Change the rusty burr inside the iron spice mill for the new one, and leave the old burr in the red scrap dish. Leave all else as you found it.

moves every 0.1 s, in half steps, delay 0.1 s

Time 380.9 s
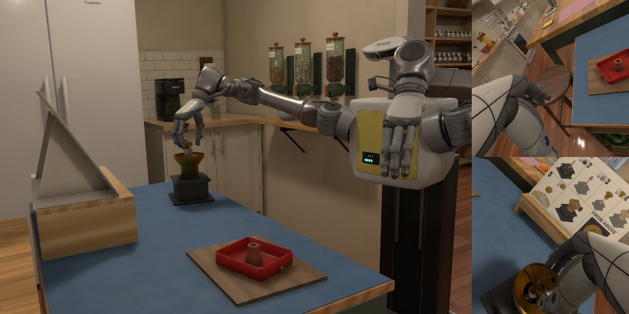C512 R463552583500600500423500436047t513520634i525582635m507582635r489543571e517514681 L580548452500600500550500587104t509510633i525388635m506387635r489387631e674519441

R484498524
R466500542m499494499
R472500552500500500500m499493499
R498498554i499497500
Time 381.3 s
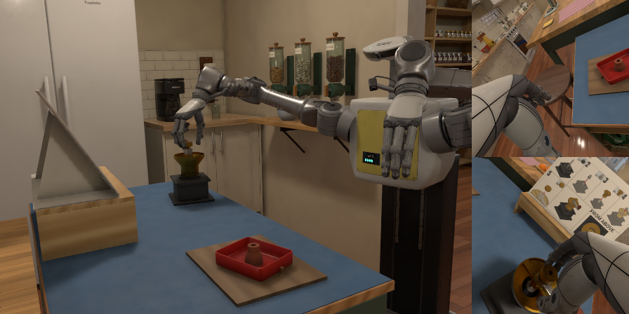C512 R461552588500600500424500435049t513520634i527587636m507582635r489543571e519514684 L580548452500600500550500587104t509510633i525388635m506387635r489387631e674519441

R525498547i499492499m500499500
R546498527i499488499m500501500
R559498499i501486499
R558498474
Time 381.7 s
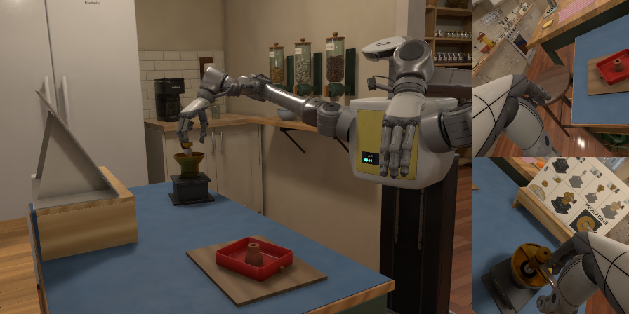C512 R466552596500600500423500436046t513519634i524581635m507581635r489543571e527510690 L580547453500600500550500587104t509510633i525388635m506387635r489387631e674519441

R545498463i501499500
R525500453i500503501
R502504446i500504500m502505501
R474506455i500503500e455514457
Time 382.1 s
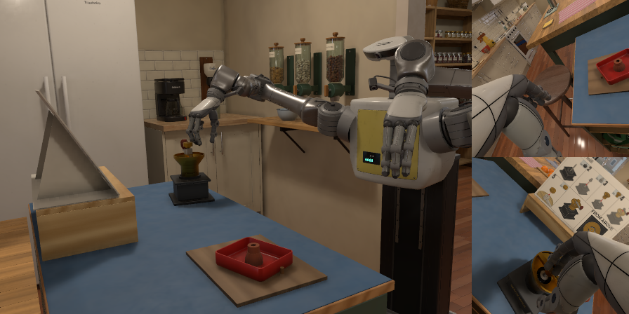C512 R473551588499600500423499436043t513520634i525579635m506577634r489543571e525511689 L581547452500600500550500587104t509510633i525388635m506387635r489387631e674519441

R454504472m501507502
R449502501m500508502
R452500527m499506502
R461498547
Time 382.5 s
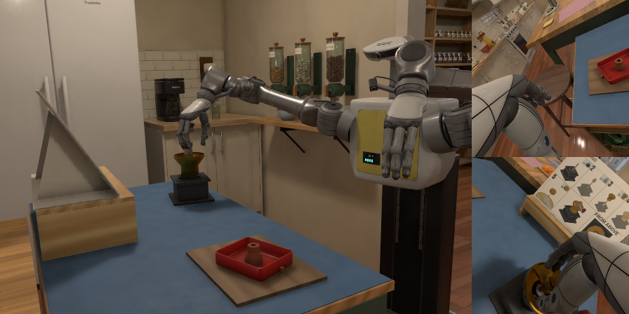C512 R465552583500600501424501435048t513520634i525581635m509586636r489543571e518513682 L580548451500600500550500587104t509510633i525388635m506387635r489387631e674519441

R474498553m499498500
R499498552m499497499
R525498547i499492500m500496499
R546498527i499488500m500497499
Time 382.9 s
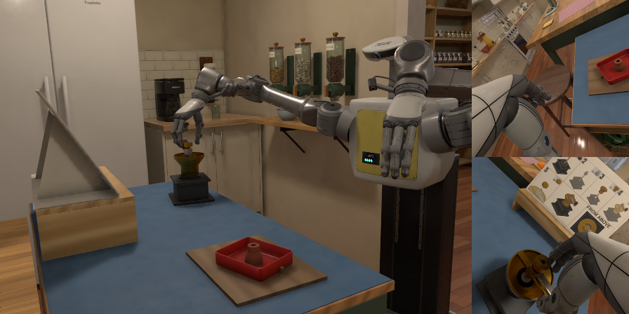C512 R461552593500600500423500436052t513520634i525591636m507584636r489543571e523512687 L580548452500600500550500587104t509510633i525388635m506387635r489387631e674519441

R559498499i501486500
R558498474i501491499
R545498461i501499499
R525502451i501503500
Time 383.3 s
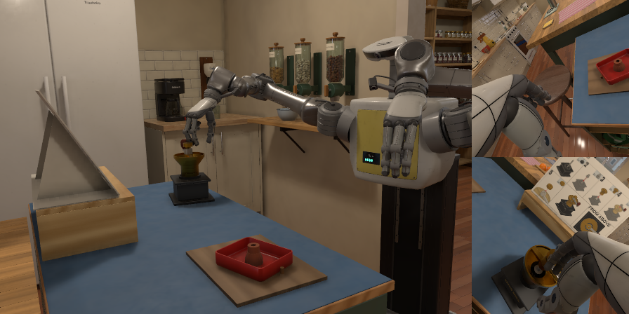C512 R472552593499600500423499436043t513519634i525577635m506579635r489543571e528510691 L581547452500600500550500587104t509510633i525388635m506387635r489387631e674519441

R501504448i501504500
R476504455m501505502
R456504472m501506502
R448502501m500507502
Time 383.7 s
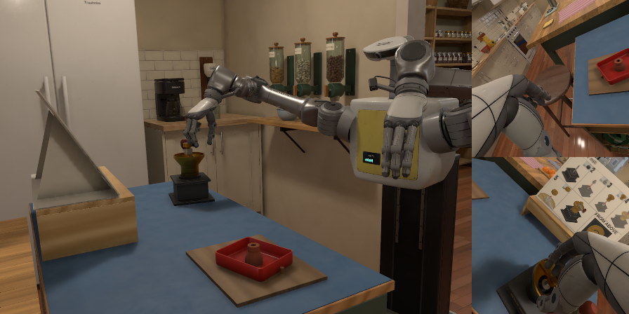C512 R470552583500600500423500436044t513520634i526581635m507579635r489543571e521513685 L581548452500600500550500587104t509510633i525388635m506387635r489387631e674519441

R452500527m499506501
R461500547
R474498553m499498499
R498498554i499497500m500497499
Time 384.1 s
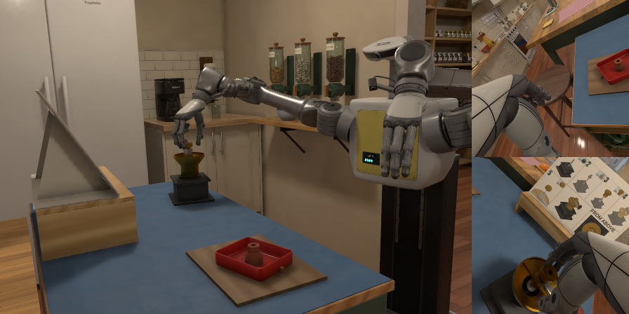C512 R461553588500600500424500435051t514520634i527587635m507586636r489543571e519514684 L580548452500600500550500587104t509510633i525388635m506387635r489387631e674519441

R525498547i498492500m500497499
R547498525i499488500m500497500
R559498499i500485500m500498500
R558498474i501490499
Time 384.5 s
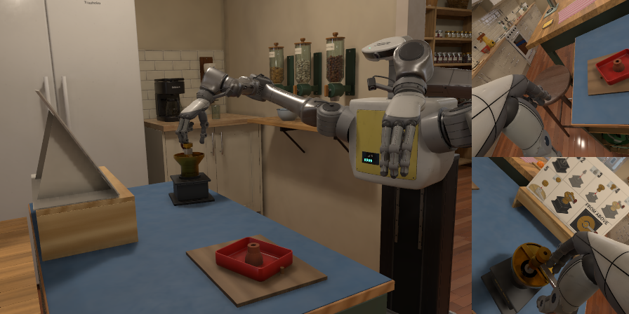C512 R466553596500600500423500437047t513519634i523582636m507582635r489543571e527510690 L580547453500600500550500587104t509510633i525388635m506387635r489387631e674519441

R545500461i501498500
R525502453i501503500
R501504448i501505501m501503501
R476504455i501504500m501505501
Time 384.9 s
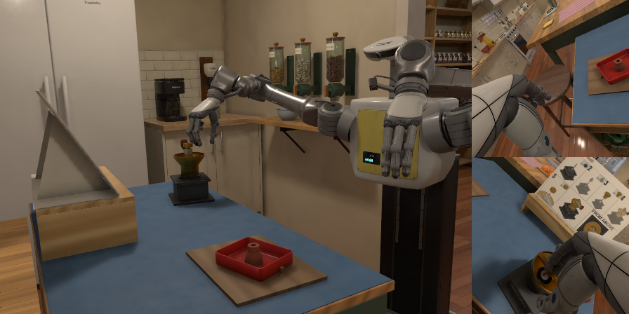C512 R473552588499600500423499436042t513520634i525579635m506577634r489543571e525511689 L581547452500600500550500587104t509510633i525388635m506387635r489387631e674519441

R456504472m501507501e464512462
R449502501
R452498527m499506501
R459498546
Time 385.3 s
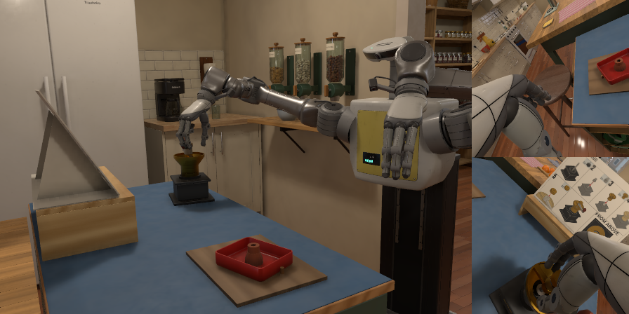C512 R465553583500600501424500435048t513520634i526582635m509586636r489543571e518514682 L580548451500600500550500587104t509510633i525388635m506387635r489387631e674519441

R471500554m498498500
R498498554m499497500
R527498548i498492500m500497500
R547498525i498488500m500497500
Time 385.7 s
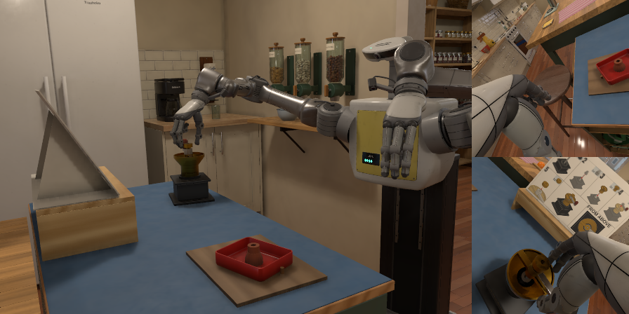C512 R461553594500600500423500436052t513520634i526591636m506584636r489543571e523512687 L580548452500600500550500587104t509510633i525388635m506387635r489387631e674519441

R559498499i500485499
R558498474i501490499
R547498462i501499500
R525500451i501503500m501501500
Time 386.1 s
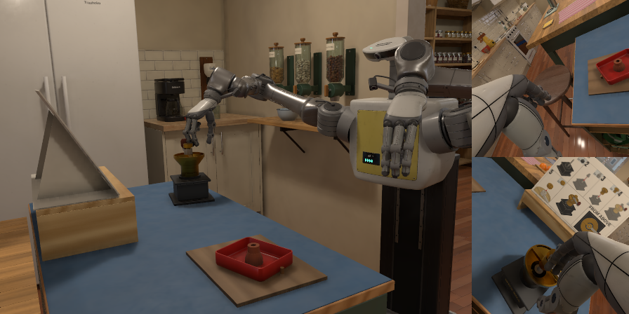C512 R472552593499600500423499436043t513519634i524577635m505579635r489543571e528510691 L581547452500600500550500587104t509510633i525388635m506387635r489387631e674519441

R501504448i501504500m502504500
R474504455i501503500
R454504472m501507501
R450502499m500508502
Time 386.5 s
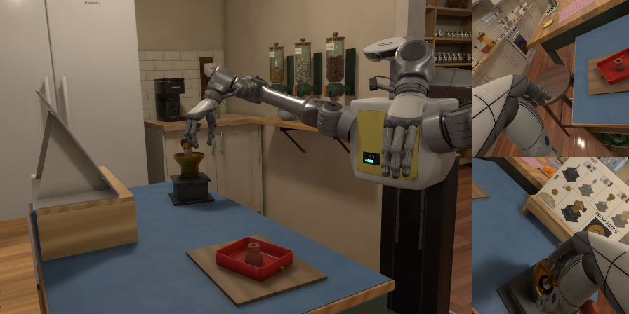C512 R470552583500600500423500436043t513520634i526581635m508577634r489543571e521513685 L581548452500600500550500587104t509510633i525388635m506387635r489387631e674519441

R452500527m499508502
R456498549
R471498554
R498498554m499497500
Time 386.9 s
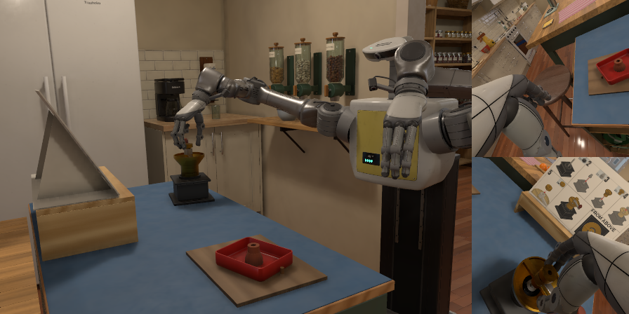C512 R461553588500600500424500435051t513520634i527587636m507586636r489543571e519514684 L580548452500600500550500587104t509510633i525388635m506387635r489387631e674519441

R527498548i498492500m500496499
R548498527i498488499m500496499
R559498499i500484499
R560496474i501484499
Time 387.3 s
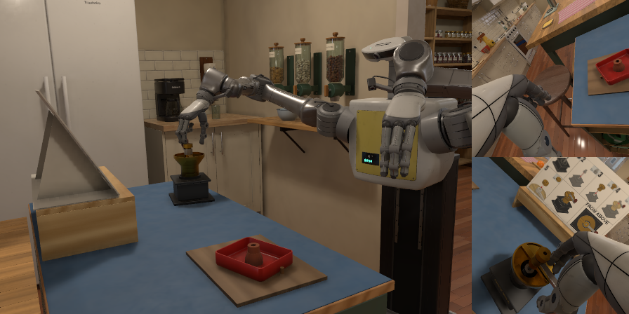C512 R465553596499600500422500437050t513519634i522589636m507582635r489543571e527511690 L580547452500600500550500587104t509510633i525388635m506387635r489387631e674519441

R555496456i504486499
R528498450i502499500
R501504448i501504501
R474504456i501506501m501504501
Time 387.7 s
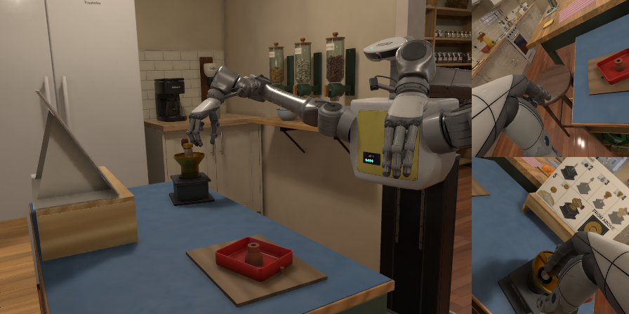C512 R474552588499600500423500436042t513520634i525577635m507578634r489543571e525511689 L581548452500600500550500587104t509510633i525388635m506387635r489387631e674519441

R454502473m500506502e463512464
R449500501m500508502
R451498529m499508502
R456500549
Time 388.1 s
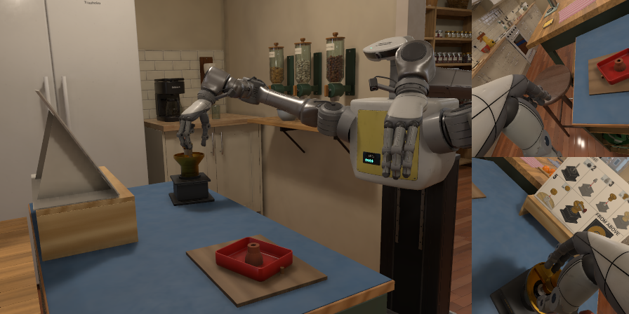C512 R465553583500600501424500435048t514520634i526582636m509585636r489543571e518514682 L581548451500600500550500587104t509510633i525388635m506387635r489387631e674519441

R469500547m498498500
R486498506m499497499
R498498464i499493499m500497499
R503498461m500497499
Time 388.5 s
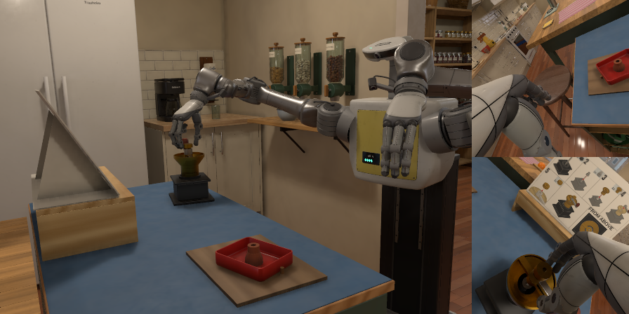C512 R460553587500600500423500436048t513520634i526583636m506584636r489543571e520514684 L580547452500600500550500587104t509510633i525388635m506387635r489387631e674519441

R503498484i500499500
Rm500499500
hold
R502498501500492500500t500502500i500498500m500499500
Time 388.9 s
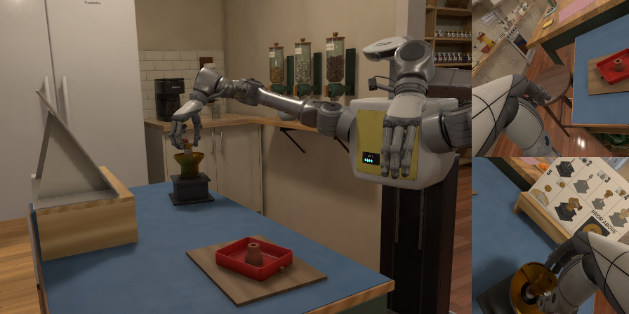C512 R460553584500600500423500436046t513520634i526581635m507582635r489543571e516515681 L580548452500600500550500587104t509510633i525388635m506387635r489387631e674519441

R500498500500458500500i500499500
R502498501500428500500t500507499i500496499m500497499r500500499
R502496501498444499500t500502500i500499500m500498500r500501500
R502496501498478499500t500505500i500497500m500498500r500500499
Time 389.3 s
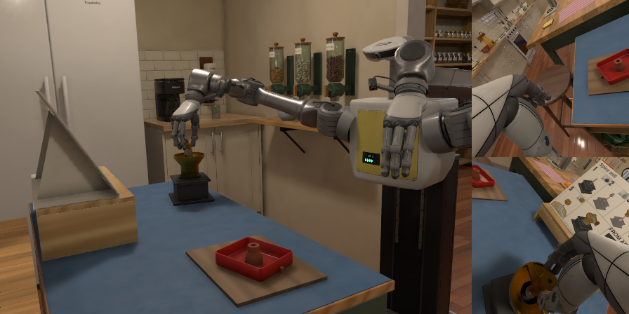C512 R460553584500600501449500414040t514524634i526578635m507580635r489543571e517515681 L580548452500600500550500587104t509510633i525388635m506387635r489387631e674519441

Rt500499500i500501500m500500501r500500501
Rt500503500i500499500m500499500r500499500
R502498501500500500500t500507499i499496500m500496499r500500498
R502500501t500502500i500497500m500497500r500501500
Ri500495500m500495500r500500501
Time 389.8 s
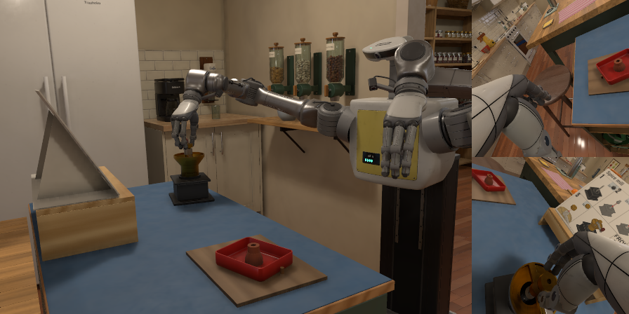C512 R459553584500600500453500412035t515527634i526577635m507578635r489543571e516515681 L580548452500600500550500587104t509510633i525388635m506387635r489387631e674519441

Rt500498500i500493500m500493500
Ri500490500m500490500
Rt500504500i500499500m500499500
Rt501511499i499499499m500499499r500501497
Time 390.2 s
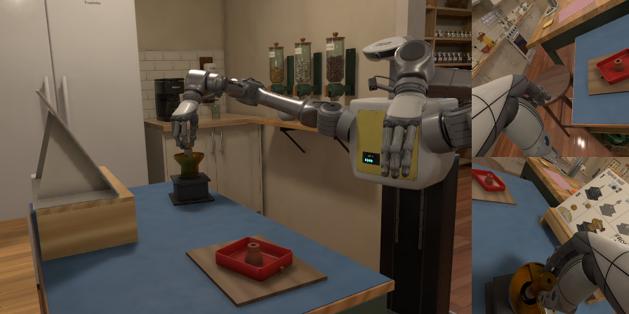C512 R459553584500600500453500412028t515526634i526570636m507570635r489543572e516515681 L580548452500600500550500587104t509510633i525388635m506387635r489387631e674519441

Rt501517496i499497498m500497497r500500497
Rt501513497r500500497
R502498499500508500500t500510497i500494498m500494498r500500497
R502498499502546501500t500509498r500500497
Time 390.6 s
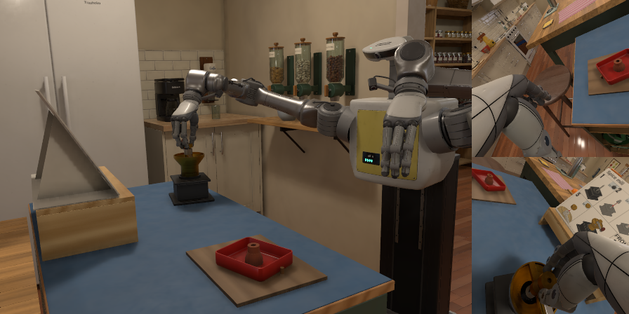C512 R460553584500600500453500412025t515530634i525571635m507571634r489543569e516515681 L580547452500600500550500587104t509510633i525388635m506387635r489387631e674519441

R502498501502586501500t500511498i499494499r500500497
R504496501499606502500t500513497i498494499r500501497
R502498501499610502500t501514497i498493499m500493498r500501497e467506457
R500498500500612500500t501515496m499491497r500501497
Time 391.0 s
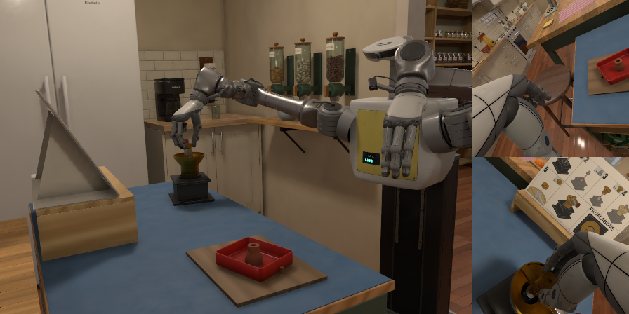C512 R460553584501600501415501447025t515530634i526570635m507572635r489544565e515516679 L581548452500600500550500587104t509510633i525388635m506387635r489387631e674519441

R502498501502604501500t500514496i499493498r500501497
R502498501501566502500t500515496
R503496503502526501500t500514496r500501498
Rt500515496r500501499
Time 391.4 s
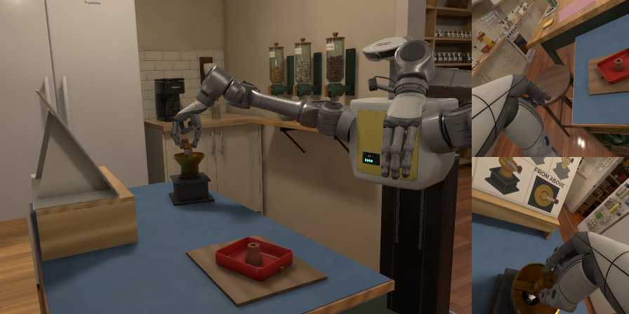C512 R459553583500600500401500513024t515530634i526568635m506571635r489545561e507517667 L580548452500600500550500587104t509510633i525388635m506387635r489387631e674519441

R501498502t500514496m500492497
R501498502502506501500t500515496i498493498r500501500
R501498502500544500500t500516496m500492497
R502498501500580500500t500516496e470490426
